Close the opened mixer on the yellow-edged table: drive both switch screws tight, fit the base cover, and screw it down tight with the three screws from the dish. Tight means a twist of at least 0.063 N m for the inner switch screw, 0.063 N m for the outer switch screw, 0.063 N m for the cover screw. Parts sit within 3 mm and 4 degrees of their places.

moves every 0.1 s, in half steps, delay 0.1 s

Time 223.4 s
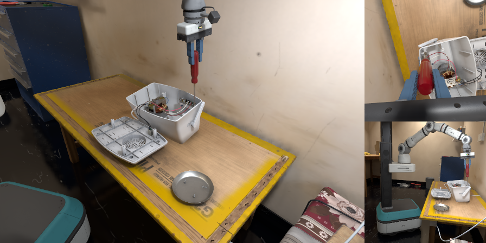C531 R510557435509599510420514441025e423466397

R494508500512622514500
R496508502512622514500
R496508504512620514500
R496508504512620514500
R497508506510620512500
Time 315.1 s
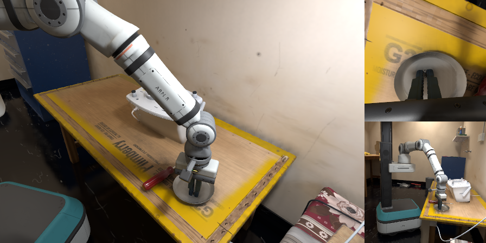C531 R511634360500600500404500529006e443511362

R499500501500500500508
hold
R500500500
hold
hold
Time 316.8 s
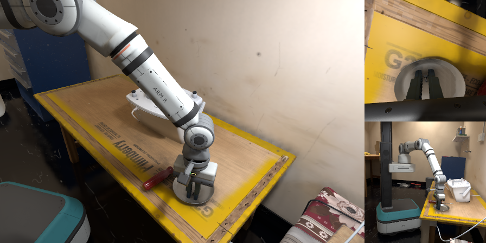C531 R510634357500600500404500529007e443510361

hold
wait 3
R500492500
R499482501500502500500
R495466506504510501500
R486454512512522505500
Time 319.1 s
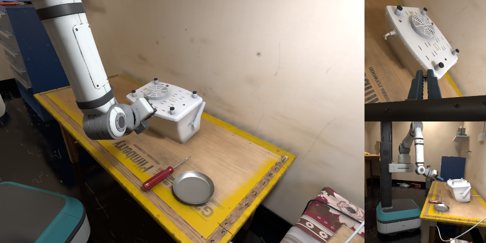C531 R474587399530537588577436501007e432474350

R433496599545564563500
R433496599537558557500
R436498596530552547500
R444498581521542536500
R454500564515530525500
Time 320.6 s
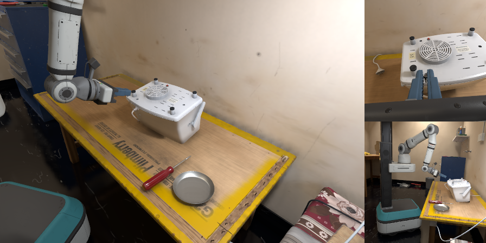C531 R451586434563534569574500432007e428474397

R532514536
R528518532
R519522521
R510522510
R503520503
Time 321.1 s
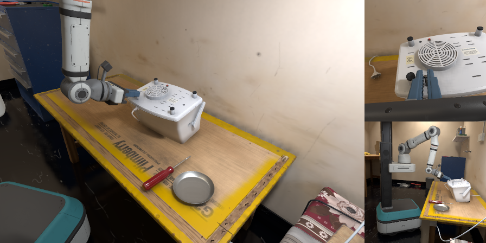C531 R458591441563534569574501432007e428477402

R499516499
R497510497
hold
R499500499500500500510
R500500500500500500507
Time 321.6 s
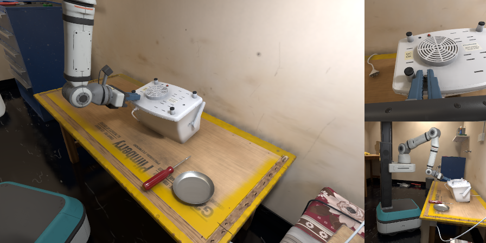C531 R457594441563534569574500432007e429480403

hold
hold
hold
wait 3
R497494497
R494488492
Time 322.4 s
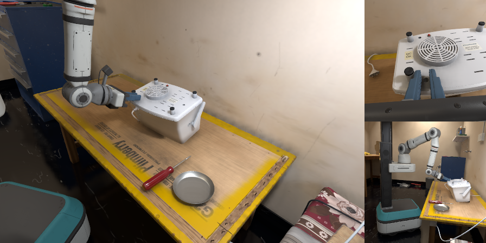C531 R457594441563534569574500432014e429480403

R489482479501502501500
R485480464
R486486441503502503500
R493498417506504505530
R505516395507506507500
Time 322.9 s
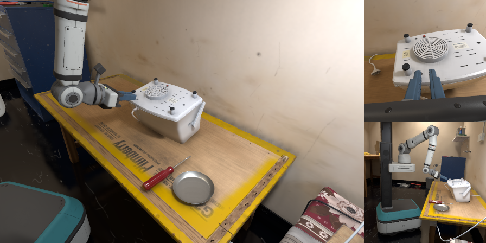C531 R454590430564535569572503431014e430477396

R514532382509508508500
R519540373512508505500
R521544372514508502500
R521546372513508498500
R521546375511506494500
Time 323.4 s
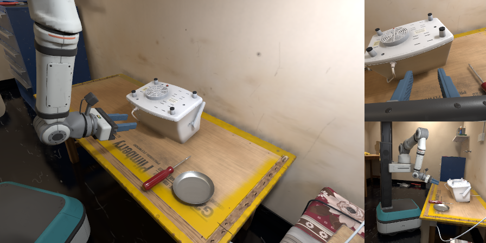C531 R459599398567530567567514427044e438488360

R521552378508504488500
R523560385505500486500
R524570394502496483500
R523572404499492480500
R520566420498492482500
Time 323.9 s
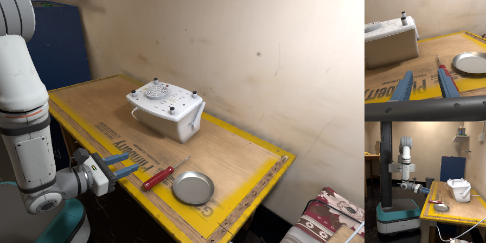C531 R465615368570517569569510428044e434509325

R517552437497494483500
R513536460495496487500
R506522476495496493500
R502510489
hold
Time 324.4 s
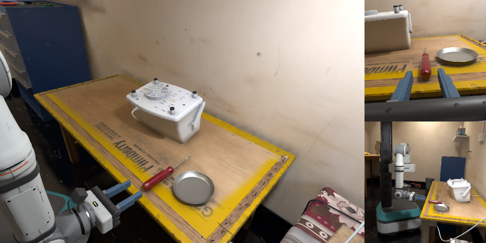C531 R469626356568511573573500432044e428525314

hold
hold
R506504505503500497500
R510508512504500496500
R516514523508500494500
R524516530510500493500
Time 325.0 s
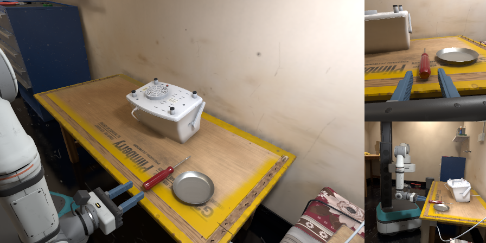C531 R470627357568508573573500432044e428528315

R531520537507500493500
R535516538505502494500
R532510536504502496500
R528506529501500499500
R519502521
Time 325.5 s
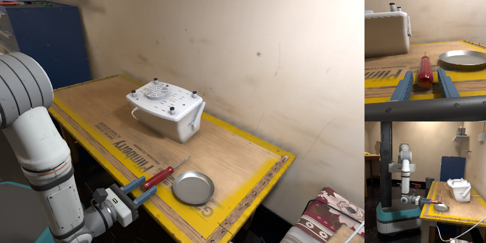C531 R478631367568500573573500432044e432537325

R512502514
hold
hold
R501500499500500500460
R501500499500500500460
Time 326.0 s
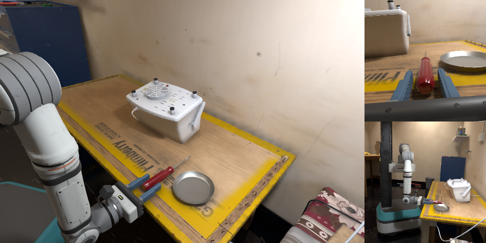C531 R480632369568500573573500432044e434538329

R500500500500500500460
hold
R500498500500500500466
hold
hold
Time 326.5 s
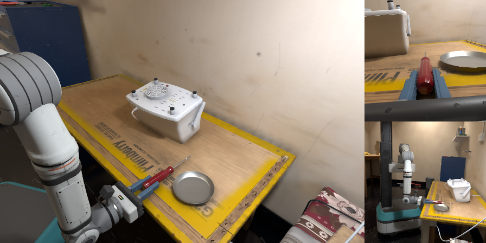C531 R481632369568500573573500432026e434538329

R500500500
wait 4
R500492500
R500482500499500499500
R504468496491496489500
R511456491481490479500
R521442484466482463500
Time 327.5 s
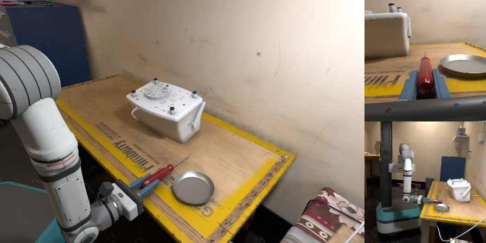C531 R481628369568500574574496433025e434534328

R528434479451474449500
R535428477441468437500
R537424477435464429500
R540420480436460425500
R542418484438458423500
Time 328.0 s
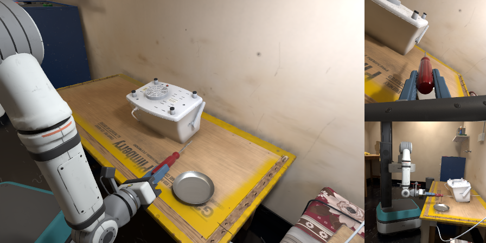C531 R489611364549508587569435467025e434517325

R539414493439456424500
R537410496439454424500
R535406503442452424500
R532406510446448426500
R529406519448444427500
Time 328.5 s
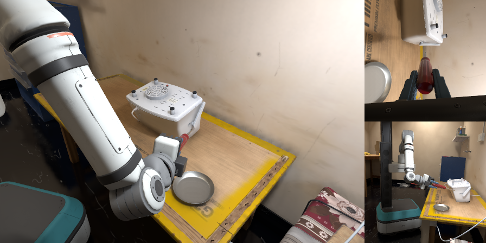C531 R499588362524533591506405532025e433494330

R525406526448442427500
R521410536451438430500
R516414548454434432500
R511422559454430435500
R507426566457426438500
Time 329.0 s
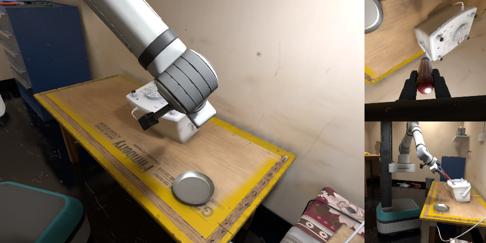C531 R506564370507562578428449547025e428472344

R501432572460422441500
R499440578461418445500
R492452582461416448500
R489462585464414450500
R485470587466410455500
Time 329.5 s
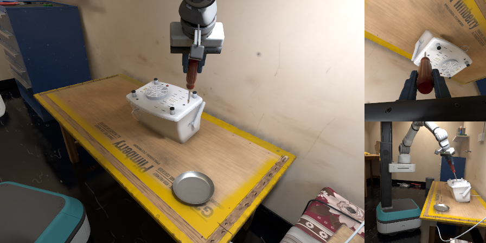C531 R506547390500586551401508487025e421456363

R482478587467408459500
R479486587466406463500
R478492583468408467500
R480498574472416471500
R482506560475428477500
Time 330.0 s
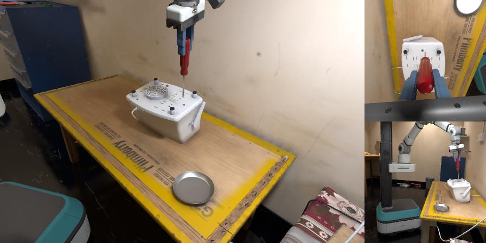C531 R500542413503597523454522414025e414449382

R489508541481448485500
R494506524488466492500
R499504510496484496500
hold
R499498501500500500500
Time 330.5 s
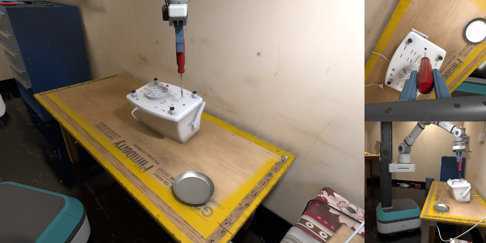C531 R498544423508599511497511401025e411448389

hold
R500500500
R503504497
R503508497501500499500
R504508498
R503508500
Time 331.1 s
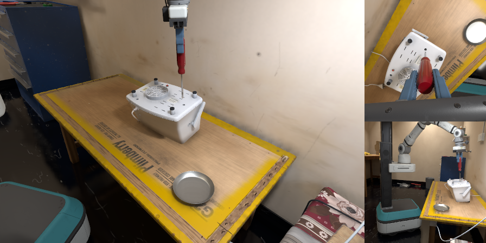C531 R498544422508599511497511401025e411448389

R501510501
R500512500
R500510500
R500510500
R500510503
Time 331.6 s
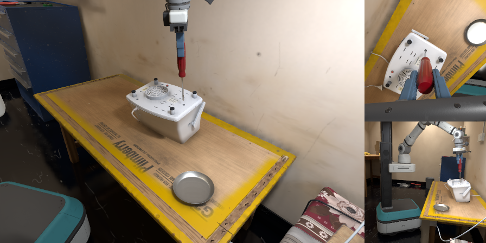C531 R498547423509599511497512401025e412449389

R500510503
R501510501
R500510500
R500510500
R501510501
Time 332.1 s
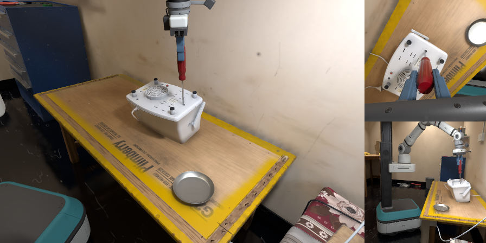C531 R499550423509599511497512401025e413450390

R501510501
R501510501
R500510500
R500510500
R501510501
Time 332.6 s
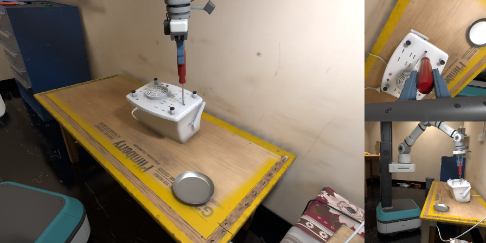C531 R499553423509599511497512401025e414452390

R501510501
R501510501
R500508500
R500504500
hold
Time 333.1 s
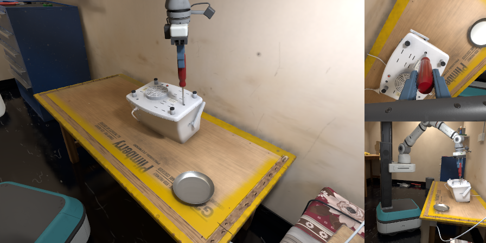C531 R499556424509599511497512401025e415453391

hold
R503502500
R503504500
R503510500
R501510499
R501508501
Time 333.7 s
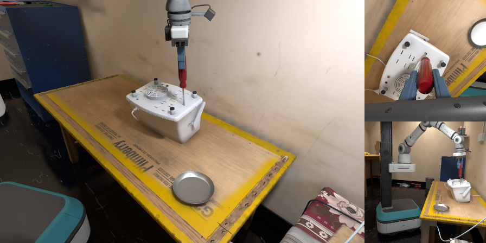C531 R499557424509599511497512401025e416454391

hold
hold
hold
R499508501500508500500
R499508501504548504500
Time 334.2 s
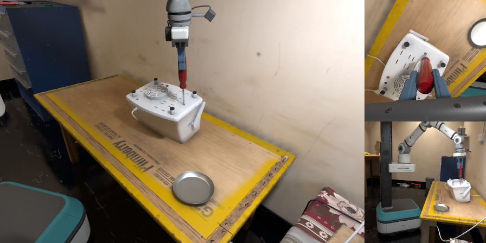C531 R500558424509599511497511401025e416454391

R499508501509592508500
R500508500510614512500
R500508503510618512500
R500508503512618514500
R500508503512618514500
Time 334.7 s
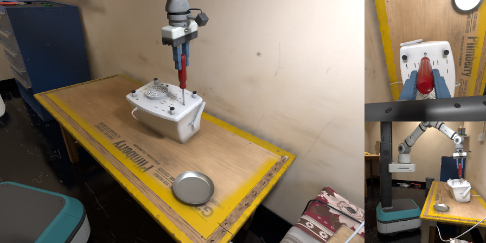C531 R499558424509599510429514431025e416454391

R501508501513620512500
R500508503513620512500
R500508503513620512500
R500508503512618514500
R500508503510618512500
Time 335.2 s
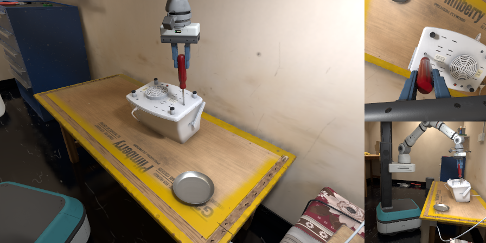C531 R499558424509599510405505532025e416454392

R500508503512612511500
R501508501507572507500
hold
R501508501503506500500
hold
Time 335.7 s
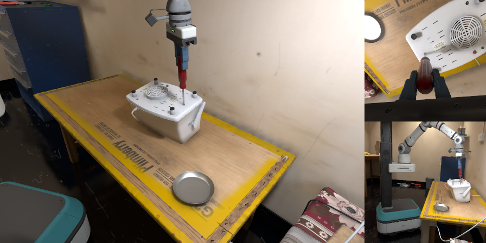C531 R499558424508599510452495587025e417455392

hold
R501508501504542504500
R501508501509586508500
R500508500510604510500
R501508501512606511500
